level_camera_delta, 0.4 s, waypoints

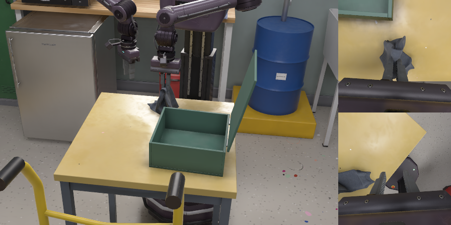R -153 751 1631, 1 100 -1, -56 1 83, 39. L 4 728 1463, 0 100 0, -98 0 21, 7. Base. Camera 862, 1 50 87, 100 -3 0

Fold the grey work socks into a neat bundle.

R501500499500500500500 L543539483500500500497 B500500500
